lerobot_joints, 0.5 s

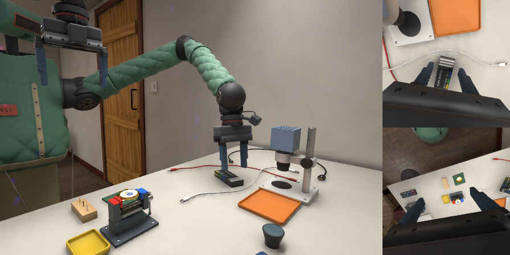R joints 109 22 -85 106 -70 97 -94, 637 79 1116, 0 0 -100, 0 100 0, 110. L joints -47 132 27 98 115 -51 9, 820 452 880, 16 -6 -99, -33 -94 0, 60. Torso joints 539. Camera 1168 -54 1090, -72 67 -16, 68 73 1
{"right_j1.pos": 109.2, "right_j2.pos": 22.5, "right_j3.pos": -84.8, "right_j4.pos": 106.4, "right_j5.pos": -69.8, "right_j6.pos": 96.6, "right_j7.pos": -94.0, "right_grip.pos": 100, "left_j1.pos": -46.8, "left_j2.pos": 131.7, "left_j3.pos": 26.8, "left_j4.pos": 98.0, "left_j5.pos": 114.7, "left_j6.pos": -51.1, "left_j7.pos": 9.0, "left_grip.pos": 54, "t1.pos": 538.8}

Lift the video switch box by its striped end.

{"right_j1.pos": 109.2, "right_j2.pos": 22.4, "right_j3.pos": -84.8, "right_j4.pos": 106.3, "right_j5.pos": -69.8, "right_j6.pos": 96.6, "right_j7.pos": -94.1, "right_grip.pos": 100, "left_j1.pos": -47.3, "left_j2.pos": 132.0, "left_j3.pos": 26.9, "left_j4.pos": 97.7, "left_j5.pos": 114.6, "left_j6.pos": -50.7, "left_j7.pos": 9.2, "left_grip.pos": 54, "t1.pos": 538.8}
